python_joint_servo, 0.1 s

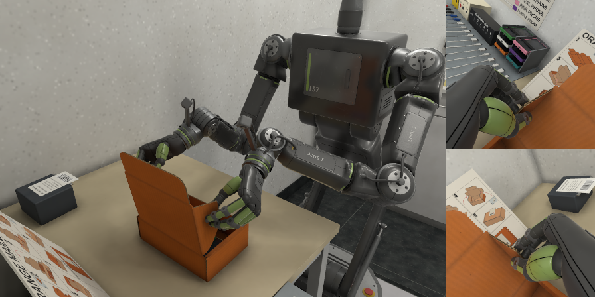R joints 25 8 -12 104 -13 -65 98, 636 -190 969, 76 45 -47, 50 -87 -3, 1, tips 16 43 124, 21 60 127, 4 58 123, -12 56 121, -27 56 110. L joints 46 10 -55 92 -18 -83 138, 635 30 966, 78 -41 -48, -46 -89 3, 1, tips 16 -37 124, 21 -54 126, 2 -51 125, -12 -48 121, -27 -50 109. Torso joints 414. Base. Camera 1034 439 1402, -66 -61 -44, -67 74 -2
right.servo_j([0.434, 0.136, -0.214, 1.820, -0.220, -1.135, 1.702])
right.gripper.move(0.001)
right.move_thumb(0.016, 0.043, 0.124)
right.move_index(0.021, 0.060, 0.127)
right.move_middle(0.004, 0.058, 0.123)
right.move_ring(-0.012, 0.056, 0.121)
right.move_little(-0.027, 0.056, 0.110)
left.servo_j([0.802, 0.166, -0.952, 1.613, -0.308, -1.456, 2.402])
left.gripper.move(0.001)
left.move_thumb(0.016, -0.037, 0.124)
left.move_index(0.021, -0.054, 0.126)
left.move_middle(0.002, -0.051, 0.125)
left.move_ring(-0.012, -0.048, 0.121)
left.move_little(-0.027, -0.050, 0.109)
torso.move(0.414)
base.move(0.000, 0.000, 0.000)

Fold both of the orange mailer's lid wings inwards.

right.servo_j([0.434, 0.144, -0.260, 1.840, -0.242, -1.170, 1.750])
right.gripper.move(0.014)
right.move_thumb(0.015, 0.030, 0.124)
right.move_index(0.021, 0.069, 0.126)
right.move_middle(0.004, 0.068, 0.124)
right.move_ring(-0.012, 0.066, 0.121)
right.move_little(-0.028, 0.068, 0.110)
left.servo_j([0.805, 0.136, -0.966, 1.610, -0.325, -1.484, 2.406])
left.gripper.move(0.014)
left.move_thumb(0.016, -0.026, 0.123)
left.move_index(0.022, -0.064, 0.125)
left.move_middle(0.001, -0.065, 0.125)
left.move_ring(-0.012, -0.061, 0.122)
left.move_little(-0.028, -0.063, 0.109)
